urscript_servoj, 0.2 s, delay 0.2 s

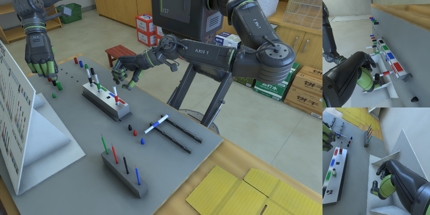R joints 95 24 -94 63 112 -57 -29, 614 -58 984, -1 0 -100, 46 89 0, 9, tips 18 30 106, 18 65 107, 6 43 74, -10 40 66, -22 39 60. L joints 65 54 -81 129 27 -40 -14, 473 79 934, 81 -2 -58, 1 100 -1, 10, tips 17 -29 106, 18 -65 108, 6 -43 74, -10 -41 66, -21 -40 59. Torso joints 392. Base. Camera 790 610 1361, -52 -54 -66, -70 72 -3
servoj([1.6595, 0.4130, -1.6351, 1.0935, 1.9554, -0.9996, -0.5027]) # right
rq_move(230) # right
set_thumb([0.018, 0.030, 0.106]) # right
set_index([0.018, 0.065, 0.107]) # right
set_middle([0.006, 0.043, 0.074]) # right
set_ring([-0.010, 0.040, 0.066]) # right
set_little([-0.022, 0.039, 0.060]) # right
servoj([1.1303, 0.9354, -1.4193, 2.2555, 0.4640, -0.7043, -0.2460]) # left
rq_move(229) # left
set_thumb([0.017, -0.029, 0.106]) # left
set_index([0.018, -0.065, 0.108]) # left
set_middle([0.006, -0.043, 0.074]) # left
set_ring([-0.010, -0.041, 0.066]) # left
set_little([-0.021, -0.040, 0.059]) # left
set_torso([0.392])
set_base([0.000, 0.000, 0.0000])

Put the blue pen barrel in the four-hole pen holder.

servoj([1.6594, 0.4120, -1.6353, 1.0918, 1.9552, -0.9999, -0.5032]) # right
set_thumb([0.018, 0.029, 0.106]) # right
set_middle([0.006, 0.043, 0.075]) # right
set_ring([-0.010, 0.040, 0.065]) # right
set_little([-0.020, 0.039, 0.060]) # right
servoj([1.4154, 1.0406, -1.5730, 2.0291, 1.4207, -0.6667, -0.7393]) # left
set_index([0.018, -0.065, 0.107]) # left
set_middle([0.006, -0.044, 0.074]) # left
set_ring([-0.010, -0.040, 0.065]) # left
set_base([0.000, 0.000, 0.0003])
